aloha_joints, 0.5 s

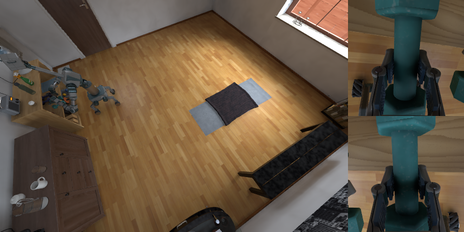R joints 87 31 -66 116 44 -84 75, 596 -44 537, 42 25 -87, 1 -96 -26, 30. L joints 67 25 -40 121 38 -102 66, 568 85 534, 34 -22 -91, 13 -95 28, 30. Torso joints 11. Base. Camera -752 1962 2246, -17 -37 -91, -88 48 -3
[1.175, 0.431, -0.703, 2.114, 0.658, -1.788, 1.156, 0.32, 1.526, 0.549, -1.144, 2.029, 0.766, -1.472, 1.313, 0.32, 0.011, 0.000, 0.000, 0.000]

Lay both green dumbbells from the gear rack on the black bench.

[1.113, 0.564, -0.732, 2.381, 0.756, -1.822, 1.216, 0.21, 1.443, 0.664, -1.161, 2.381, 0.715, -1.605, 1.490, 0.00, 0.013, 0.000, 0.000, 0.000]
